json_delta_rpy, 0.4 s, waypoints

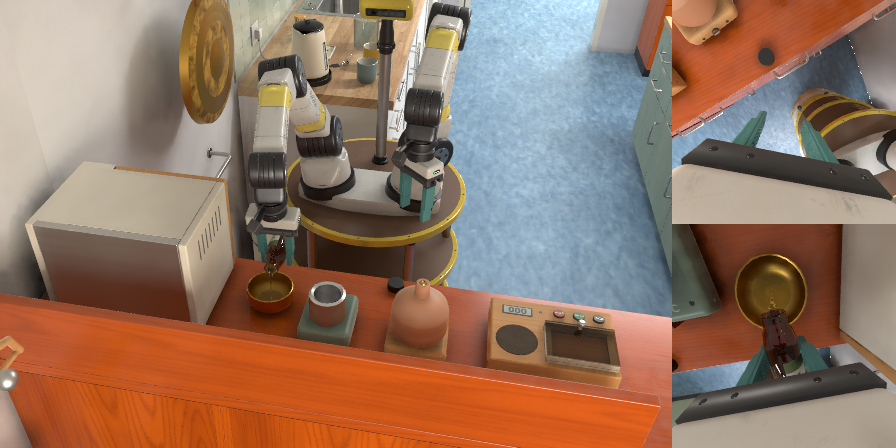R 647 -128 68, -14 -1 -99, 4 -100 0, 47. L 500 164 145, 0 0 -100, -68 -73 0, 60. Camera 1795 235 1070, -78 -16 -60, -20 98 1

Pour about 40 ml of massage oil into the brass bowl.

{"right": {"position": {"x": -1.0, "y": 0.6, "z": 0.3}, "rotation": {"roll": -0.1, "pitch": 0.5, "yaw": 0.0}, "grip": 0.34}, "left": {"position": {"x": 0.0, "y": -0.1, "z": 0.0}}}
